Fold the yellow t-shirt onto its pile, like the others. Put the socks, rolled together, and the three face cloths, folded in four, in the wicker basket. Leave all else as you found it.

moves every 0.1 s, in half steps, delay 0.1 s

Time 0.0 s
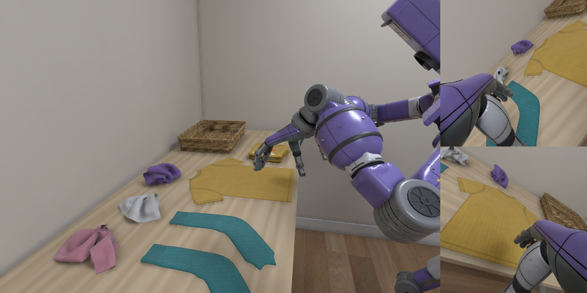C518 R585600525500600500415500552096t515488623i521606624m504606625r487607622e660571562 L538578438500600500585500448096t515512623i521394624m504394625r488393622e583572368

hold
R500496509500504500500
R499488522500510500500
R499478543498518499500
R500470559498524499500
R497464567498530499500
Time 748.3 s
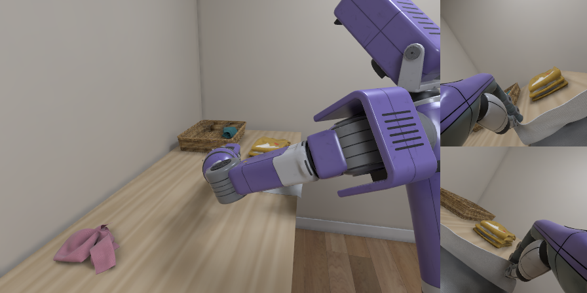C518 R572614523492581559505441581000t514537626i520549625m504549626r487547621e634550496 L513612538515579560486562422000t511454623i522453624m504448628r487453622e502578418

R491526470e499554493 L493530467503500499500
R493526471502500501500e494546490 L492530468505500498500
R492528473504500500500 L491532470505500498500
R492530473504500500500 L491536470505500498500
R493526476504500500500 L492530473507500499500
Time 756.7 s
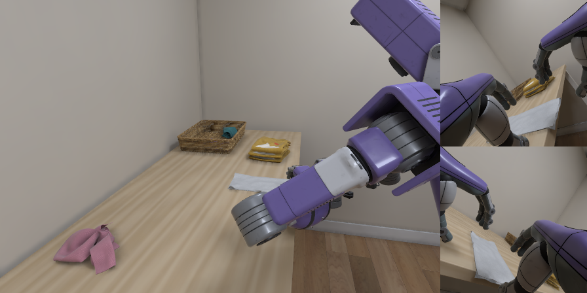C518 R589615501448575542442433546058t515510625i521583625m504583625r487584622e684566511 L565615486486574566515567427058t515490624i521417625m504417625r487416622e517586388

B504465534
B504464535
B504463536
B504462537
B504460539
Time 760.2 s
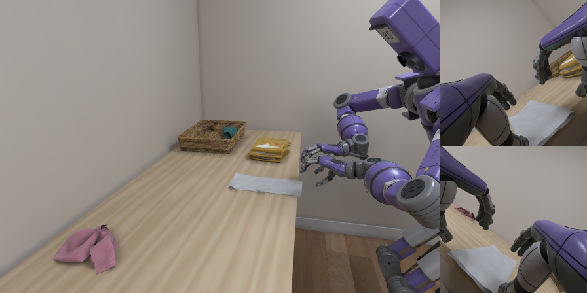C518 R590615534433574495426433494058t515510625i521583625m504583625r487584622e651566606 L583615506445574539560567457058t515490624i521417625m504417625r487416622e616586402

hold
hold
hold
L488492489
L474480477501502503500
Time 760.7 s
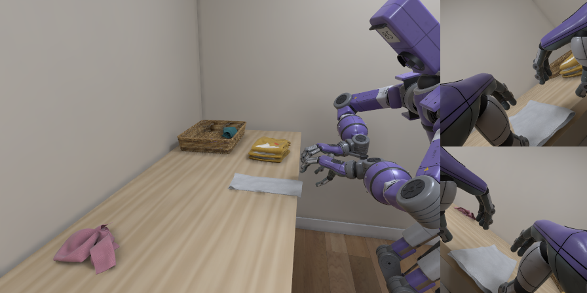C518 R590615533433575495426433494058t515510625i521583625m504583625r487584622e651566606 L582615506445574539561567457058t515490624i521417625m504417625r487416622e616586402

L458468464504502505500
L448462453504502505500
L443456446504504505500
L441454445504504505500
L440456447504504505500
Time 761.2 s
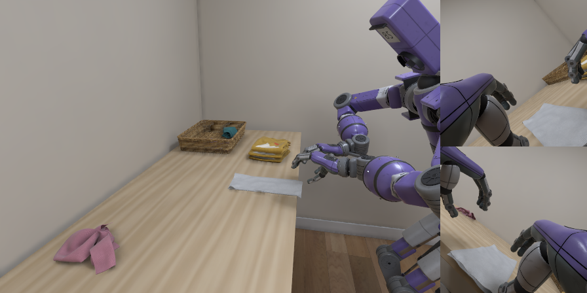C518 R590615533433574495426433494058t515510625i521583625m504583625r487584622e651566606 L570605495444571542557570457058t515490624i521417625m504417625r487416622e618575392

L442456448504502505500
L442456448503502506500
L446458450503502506500
L454466459504502505500
L466476470504502502500
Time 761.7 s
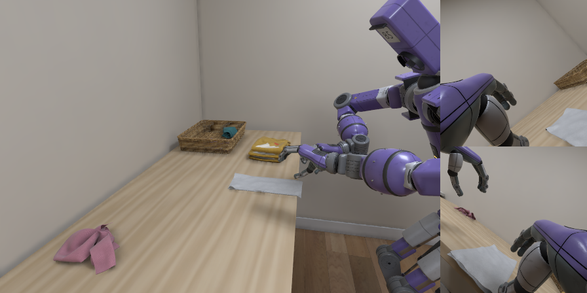C518 R590615533433574495426433494058t515510625i521583625m504583625r487584622e651566606 L555594482441567546552574459058t515490624i521417625m504417625r487416622e624562383

L482488483
L494494494501500503500
hold
L500500500500500500500
hold
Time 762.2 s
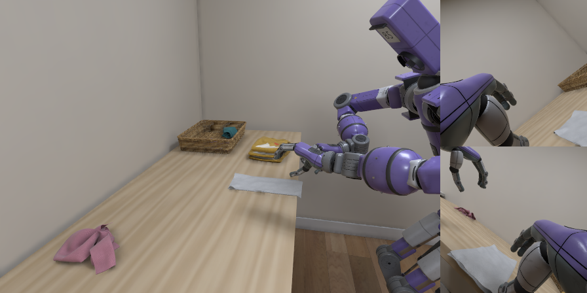C518 R590615533434575495426433494058t515510625i521583625m504583625r487584622e651566606 L552591479441565547551576459058t515490624i521417625m504417625r487416622e625560381

hold
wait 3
L502500505499502502500
L507498513500506504500
L512496520500510504500
L517494527501514507500
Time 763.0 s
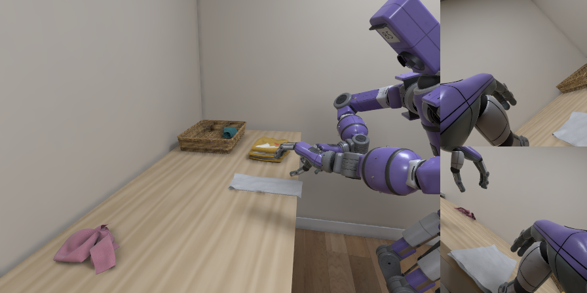C518 R590615533434575495426433494058t515510625i521583625m504583625r487584622e651566606 L553591481441565549549576457058t515490624i521417625m504417625r487416622e625560382

L524494536499518511500
L530496541499522511500
L537496545499526511500e488506509
L547500548497530510500
L554504550495532509500
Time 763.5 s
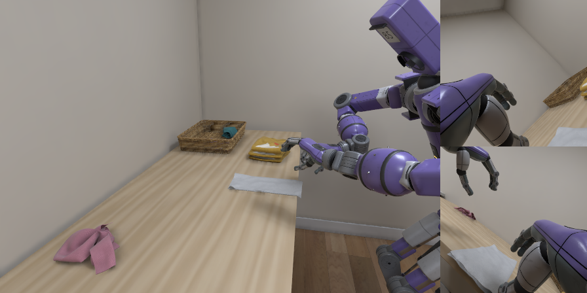C518 R590615533433575495426433494058t515510625i521583625m504583625r487584622e651566606 L560590491446560559533579449058t515490624i521417625m504417625r487416622e623563383

L563514551494534506500
L569522549495536502500e491518513
L574530545490536497500e489514512
L576538540486536497500e491518513
L578546533481534497500
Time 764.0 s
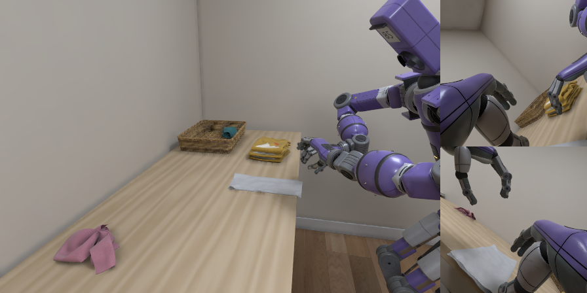C518 R590615533434575495426433494058t515510625i521583625m504583625r487584622e651566606 L579595504464564569513576436058t515490624i521417625m504417625r487416622e621567386

L572552523478530495500
L566556518475526495500
L555560512471520498500e494522515
L545562509469512499500e496528516
L530562503468502501500e496526516
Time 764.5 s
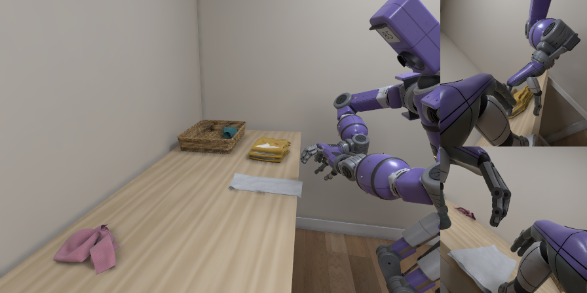C518 R590615533433574495426433494058t515510625i521583625m504583625r487584622e651566606 L596610509481578560498560420058t515490624i521417625m504417625r487416622e619572390

L516558500470496504500e493522517
L502548496473490508500e494520515
L490538497478484511500e496520516
L480528498483478514500e498522517
L471516498490472515500e499522515
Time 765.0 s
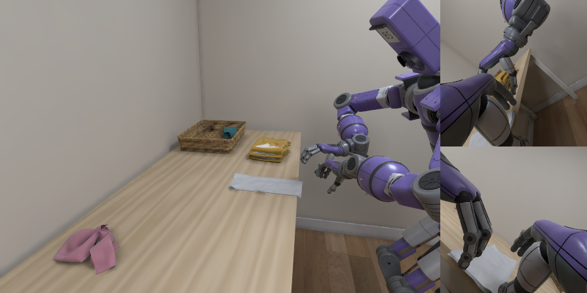C518 R590615533433574495426433494058t515510625i521583625m504583625r487584622e651566606 L598624508473589538502540408058t515490624i521417625m504417625r487416622e618578394

L466504500496468516500e499522515
L462490502502466517500e499522515
L463480505508466518500e500520516
L464470503515466518500e501520514
L469466499522466514500e503516511
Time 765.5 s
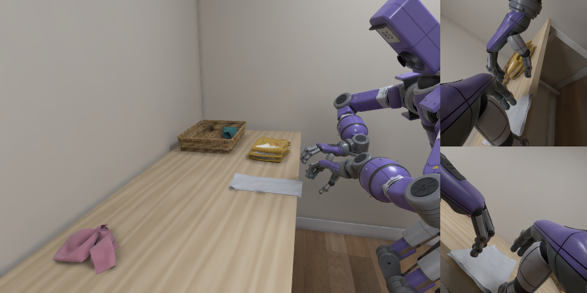C518 R590615533433574495426433494058t515510625i521583625m504583625r487584622e651566606 L587622508451583527524542412058t515490624i521417625m504417625r487416622e617583398

L474466493528464506500e504514505
L482468490532466499500e506508501
L490478485531472494500e505502498
L495486484528476490500e506498494
L498492483526480487500e505496491
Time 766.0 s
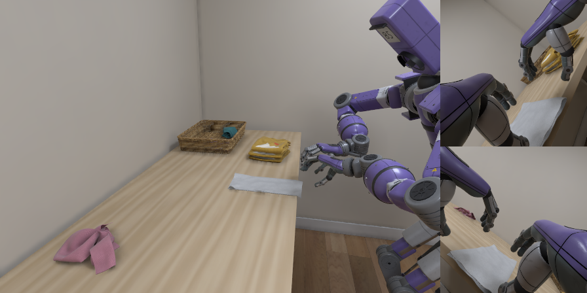C518 R590615533433574495426433494058t515510625i521583625m504583625r487584622e651566606 L582614505442575531546562436058t515490624i521417625m504417625r487416622e618586399

L499494486523484487500e505496491
L501496487519488490500e504496493
L501496489515490493500e503496495
L499498493513492493500e502498496
L500500496507496495500
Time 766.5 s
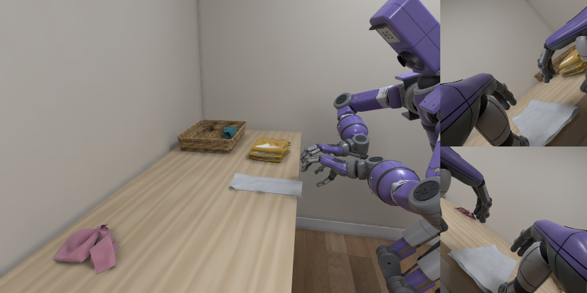C518 R590615533433574495426433494058t515510625i521583625m504583625r487584622e651566606 L582612502445574538559567454058t515490624i521417625m504417625r487416622e619585397

L499500497504498497500
hold
hold
hold
R498508499 L499510502
R497516496501500503500 L500520504501500503500
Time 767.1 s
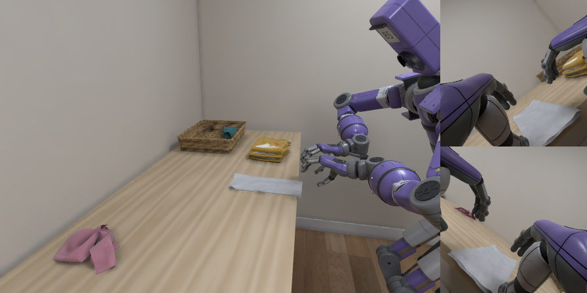C518 R590615533433574495426433494058t515510625i521583625m504583625r487584622e651566606 L582612502446574539560567457058t515490624i521417625m504417625r487416622e620584397

R494526494500500504500 L497532510503500504500
R491532495499500506500 L495538513503500504500
R489536496499500506500 L491542513502500505500
R489536496499500506500 L489542512503500506500
R486538497499500506500 L487544511504500505500e502520517
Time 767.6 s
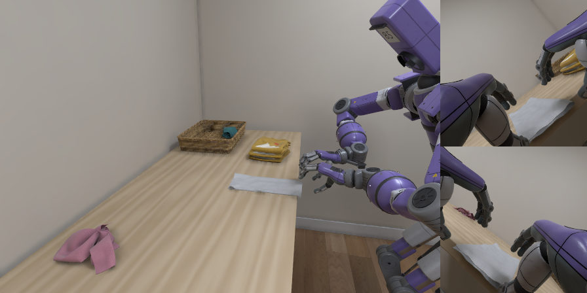C518 R588623532430571495429430494058t515510625i521583625m504583625r487584622e650571603 L580622504443571540558570458058t515490624i521417625m504417625r487416622e621590399

R485536499501500507500e505534487 L485542510504500505500e499518518
R481536501501500507500 L481538510503500506500
R477532505499500506500 L477536513504500505500
R467520507 L467522514
R459510507 L462512516
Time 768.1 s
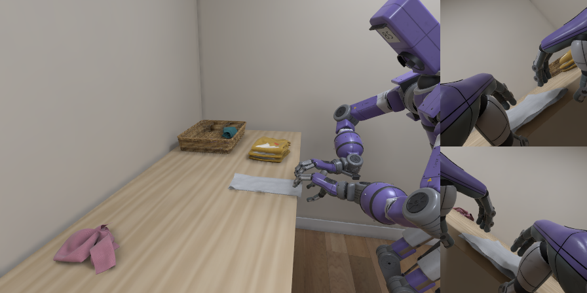C518 R582632533426567494433426495058t515510625i521583625m504583625r487584622e650579600 L575632508440567543555574461058t515490624i521417625m504417625r487416622e622595404

R464504508 L466502511
R474500506 L476500507
R486498504e490494497 L488500505
hold
R500500500 L500500500
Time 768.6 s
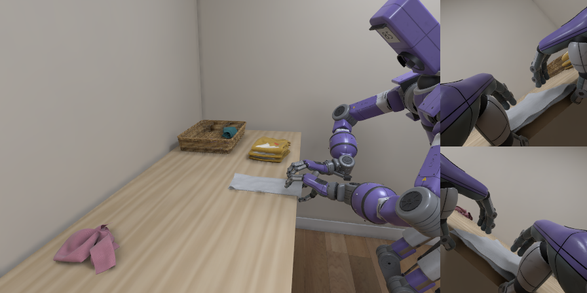C518 R575632534426567494433426495058t515510625i521583625m504583625r487584622e648578599 L569632510440567543555574461058t515490624i521417625m504417625r487416622e620596408

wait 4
L500502500
hold
hold
hold
R502500501t500505500i500495500m500495500r500495500 L503500499t500493500i500505500m500505500r500505500
R504500500 L504498497
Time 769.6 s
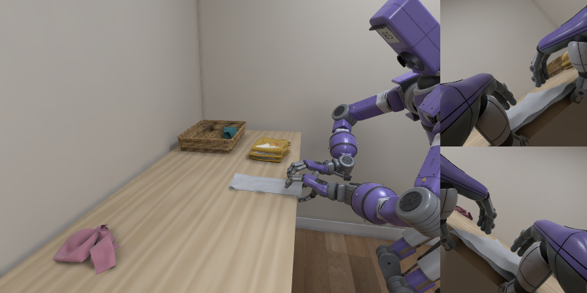C518 R576632534426567494433426495058t515510625i521583625m504583625r487584622e647578599 L569633510440567543555574461058t515490624i521417625m504417625r487416622e620596408

R504500500t500505500i500495500m500495500r500495500 L504498497i500505500m500505500r500505500
R504500500t500504500i500495500m500495500r500495500 L504500497t500496500i500505500m500505500r500505500
R504498500t500504500i500495500m500495500r500495500 L504500497t500497500i500505500m500505500r500505500
R504498500t500504500i500495500m500495500r500495500 L504500497t500497500i500505500m500505500r500505500
R504498500t500504500i500494500m500495500r500495500 L504498497t500496500i500505500m500505500r500505500
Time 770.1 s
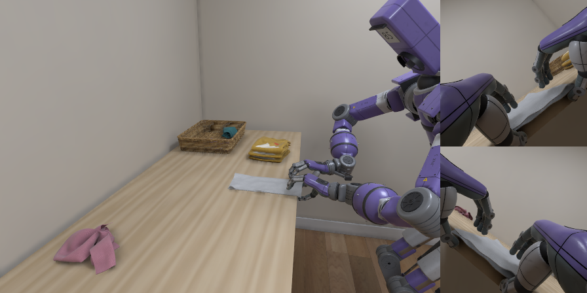C518 R577632534426567494433426495043t515517625i521575626m504575625r487576622e648578599 L570632509440567543555574461042t515482624i521425625m504425625r487424622e620596407

R504500500t500504500i500494500m500495500r500495500 L504498497i500505500m500505500r500505500
R504500500t500504500i500494500m500495500r500495500 L504500497t500496500i500505500m500505500r500505500
R504498502t500505500i500494500m500495500r500495500 L504500497t500496500i500505500m500505500r500505500
R504498502t500505500i500494500m500495500r500495500 L504500497t499496500i500505500m500505500r500505500e496494498
R504498500t500505500i500494500m500495500r500495500 L502498496499500502500t499496500i500505500m500505500r500505500
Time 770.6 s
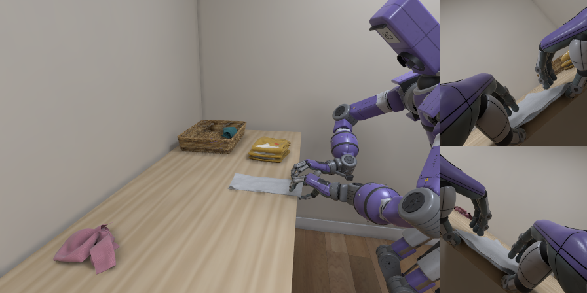C518 R578632534426567494433426495029t515523625i521566626m504568625r487568622e649578599 L571632509440567543555574461029t516477624i521432625m504433625r488432622e621596406

R504500500t500505500i500494500m500495500r500495500 L502498496t500496500i500505500m500505500r500505500
R504500500t500505500i500494500m500495500r500495500 L504500497t500495500i500505500m500505500r500505500
R504498500t499505500i500494500m500495500r500495500 L504500497t500495500i500506500m500505500r500505500
R504498500t499506500i500494500m500495500r500495500 L504500497t500495500i500506500m500505500r500505500
R504500500t500506500i500494500m500495500r500495500 L504498497t500495500i500506500m500505500r500506500
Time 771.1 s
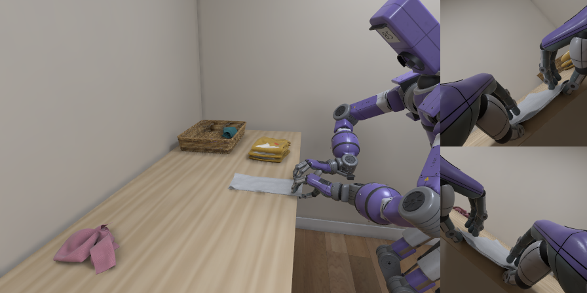C518 R579632534426567494433426495013t515531625i521557626m504560625r487560622e649578600 L572632508439567543554574461014t515470624i521440626m504440625r487440622e621595406

R504500500t500506500i500493499m500495500r500495500 L504498497t500495500i500506500m500505500r500506500
R504498500t500506500i500493498m500495500r500495500 L504500497t500495500i500506500m500505500r500506500
R504498500t500506499m500495500r500495500 L504500497t500495500i500506499m500505500r500506500
Rt500508500m500495500r500495500 Lt500495500i500506498m500505500r500506500
Rt500506500i499499500m500494500r500494500 Lt500493499m500506499
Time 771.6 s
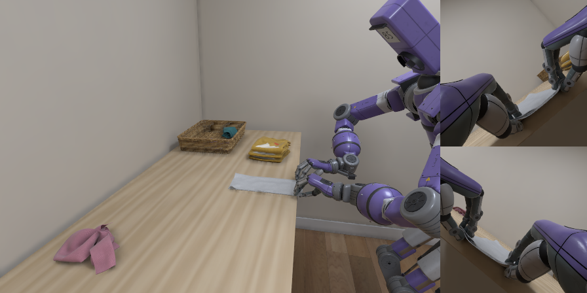C518 R580631534426567494433426495000t515537625i522551626m504553626r487552622e650578600 L573632507439567543554574461001t515464625i521448626m504448626r487448622e621595405

Rt501509497i499495498m500497498 Lt500492499m500505499
Rt502518493i498489496m501494497 Lt501491497m500503498
Rt503526489i498484493m501492495 Lt501483494i498510496m500505497
Rt503528489i498484493m501491496 Lt502475490i498515494m501508495
Lt503475490i498516494
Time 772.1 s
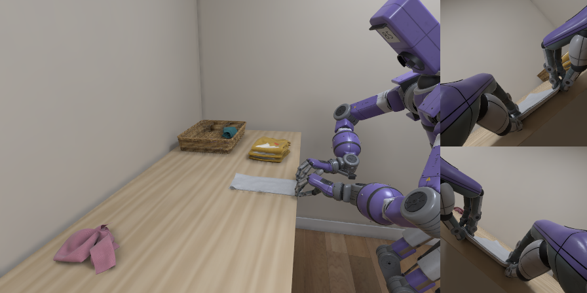C518 R580631534426567494433426495000t514538625i521551626m504552626r487547622e650578600 L573631507439567543554574461000t515462625i522448626m504449626r487453622e621595405

Rt503527489
hold
Ri495486494 Lt502474490m500509496
R499500502 L500500500
R499490502501500498500 L500490500497500496500m501509496
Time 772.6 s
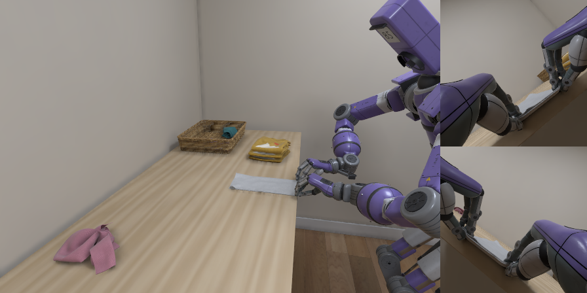C518 R580631534426567494433426495000t514539625i524549625m504552626r487546622e650578600 L573631507439567543554574461000t515462625i523450626m503450626r487453622e621595405

R497474501501500494500 L496474500495500493500i497515494m502509496
R496454500501500489500e494462515 L493456501493500492500t502474489
R494440503501500487500e494448519 L492440502492500489500
R494436503500500484500e498448520 L494436503493500487500
R493434505499502486500e501448519 L494434503493498487500
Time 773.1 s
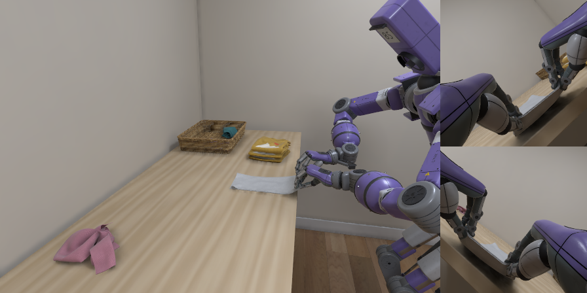C518 R579621534432573495427431494000t514539625i523550625m504551626r487546622e649571603 L572621508444573540559568457000t516462625i522450626m504452626r487453622e618590404

R493436505498502487500e500448516 L493436505495498488500
R492436507496502486500 L493436505498498487500
R491434509496502486500 L492434507498498487500
R492436510495502488500 L491436509496498486500e465460510
R493436512493502487500 L490436510496500486500e463456514
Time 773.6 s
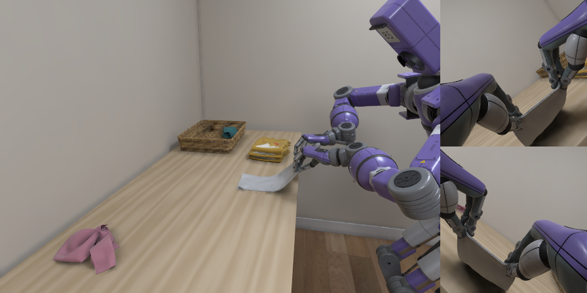C518 R578605536441581494419441498000t514539625i523550625m504551626r487546622e650558607 L570605509453580536567560456000t516462625i522450626m504452626r487453622e610582404

R491436513493502487500 L492438511499500486500e467458514
R492436511495502488500 L492438510499498486500
R492436511495502488500e511444506 L492436511501498487500
R492438514493502487500e515446506 L492438511500498488500
R491436513492502489500e517446507 L492436511498498487500
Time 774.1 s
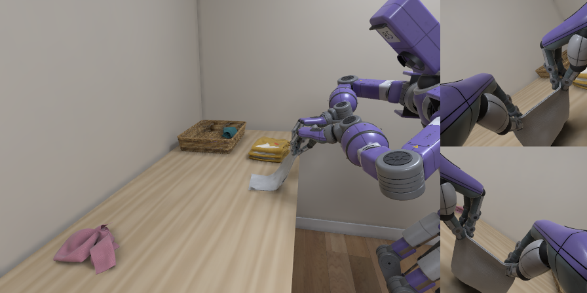C518 R576588539450586490413450502000t514539625i523550625m504551626r487546622e653544610 L568589512463586535575550456000t515462625i522450626m504452626r487453622e602571408

R491436513494500490500 L492436511498498487500
R491436513496498491500 L490436510500500488500e478456520
R491434513496498491500 L490434510500500488500e480452519
R492438511497498489500 L492438511500498488500e480456523
R491440513497498489500 L492438511499498490500
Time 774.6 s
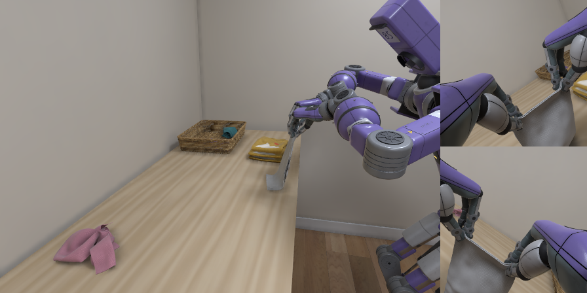C518 R574572542458590485409458504000t514539625i523550625m504551626r487546622e657532611 L566572515472590534580541457000t515462625i522450626m504452626r487453622e595561414

R491438513496498491500 L492438511499500490500
R491436513496498491500 L492436511499500490500
R491438513496498491500 L492438511499498490500
R491438513496498491500 L492440511499498490500
R491438513495498493500 L492440511500498491500
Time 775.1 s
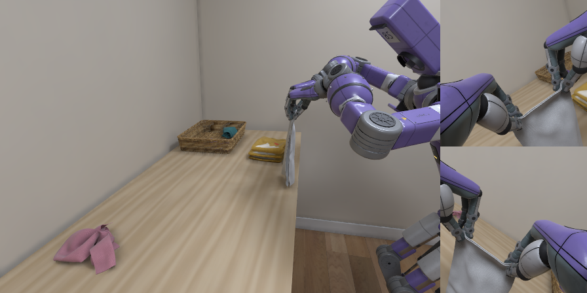C518 R571556545466592481406466503000t514539625i523550625m504551626r487546622e661523610 L565556518480593532584533457000t515462625i522450626m504452626r487453622e591551421

R491438513495498493500 L492438511500498491500
R490440515496498491500 L492438514499498493500e493454530
R490438515496498491500e493486492 L491438513499498493500
R491440513497498494500 L492440511499498493500
R492454511497500494500 L494452511499498493500
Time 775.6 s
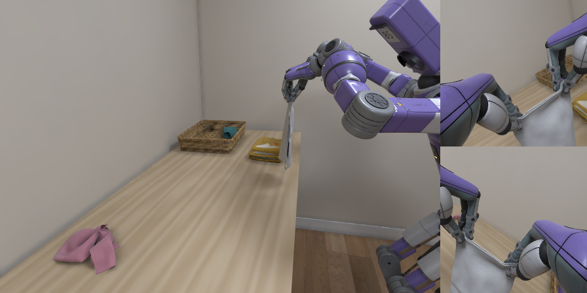C518 R569540548474594477404474503000t514539625i523550625m504551626r487546622e661517608 L563540521487594532587526458000t515462625i522450626m504452626r487453622e588540429

R492462510497500496500 L495462509500498496500
R497480505 L496482503
hold
L500500500
hold
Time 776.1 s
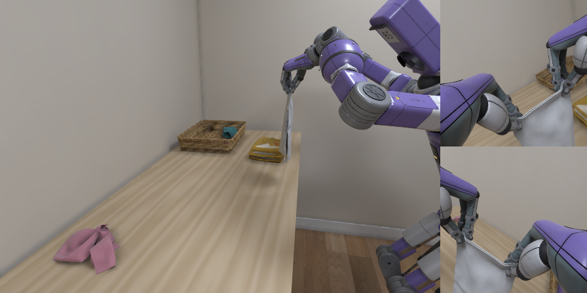C518 R568534550476594476403476503000t514539625i523550625m504551626r487546622e660516607 L562534523489594531588524459000t515462625i522450626m504452626r487453622e588535433

hold
hold
hold
hold
hold
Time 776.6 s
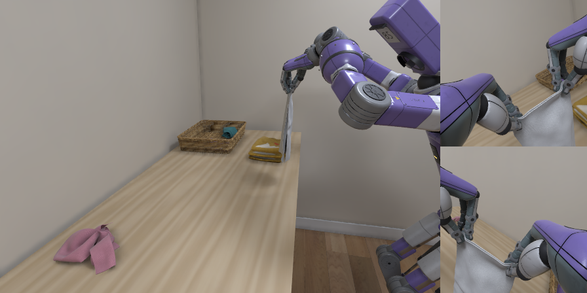C518 R568534550476594476403476503000t514539625i523550625m504551626r487546622e660516607 L562534523489594532588524459000t515462625i522450626m504452626r487453622e588535433

hold
hold
hold
hold
hold
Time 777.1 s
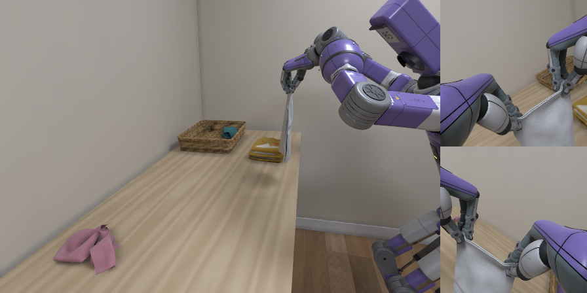C518 R568534550476594476403476503000t514539625i523550625m504551626r487546622e660516607 L562534523489594532588524459000t515462625i522450626m504452626r487453622e588535433

hold
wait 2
B502497500
B504493499
B507489499
B509486499
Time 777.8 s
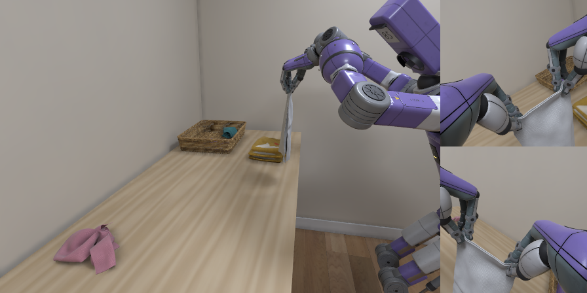C518 R568534551476594476403476503000t514539625i523550625m504551626r487546622e659516608 L562534524489594532588524459000t515462625i522450626m504452626r487453622e587535435

B511483499
B512480499
B514476498
B516474498
B518471498
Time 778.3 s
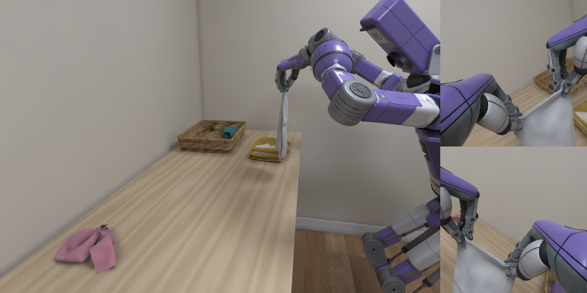C518 R565534562476594476403476504000t514539625i523550625m504551626r487546622e657516619 L559534535489594532588524459000t515462625i522450626m504452626r487453622e584535446

B520469498
B521467498
B522464498
B522463497
B523462497
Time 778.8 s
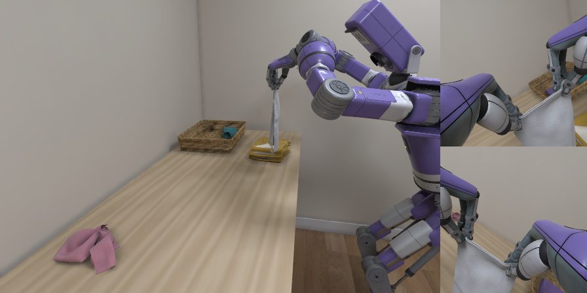C518 R560534582476594476403476504000t514539625i523550625m504551626r487546622e652516638 L553534555490594532588524458000t515462625i522450626m504452626r487453622e578535465

B524461497
B524461498
B525460497
B525459497
B525459497
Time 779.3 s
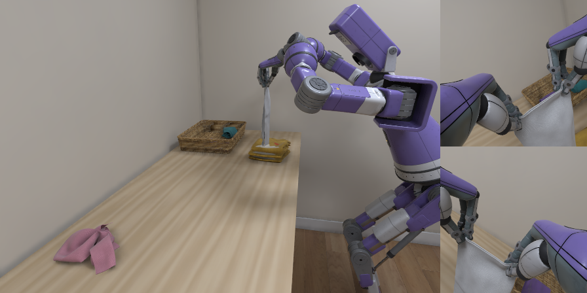C518 R554534606475594476403476505000t514539625i523550625m504551626r487546622e647516662 L547534580490594532587524457000t515462625i522450626m504452626r487453622e571535490

B525460497
B525460497
B524461497
B523462498
B522464498
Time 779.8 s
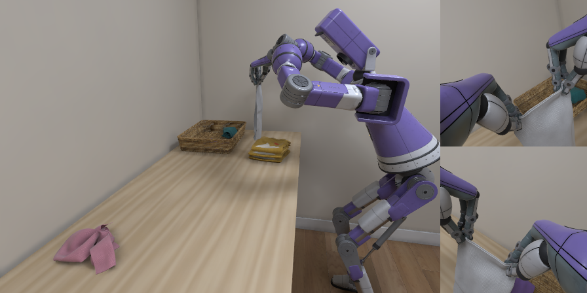C518 R548534632475594477403476506000t514539625i523550625m504551626r487546622e642516686 L541534605490594532587524456000t515462625i522450626m504452626r487453622e564535515

B520466498
B519469498
B518471498
B517473498
B515476498
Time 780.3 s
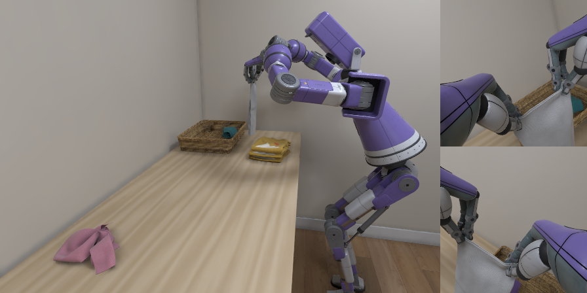C518 R544534653475594477403476507000t514539625i523550625m504551626r487546622e638516706 L537534626490594532586524456000t515462625i522450626m504452626r487453622e559535535

B513480498
B511482499
B509485499
B507488499
B505492499
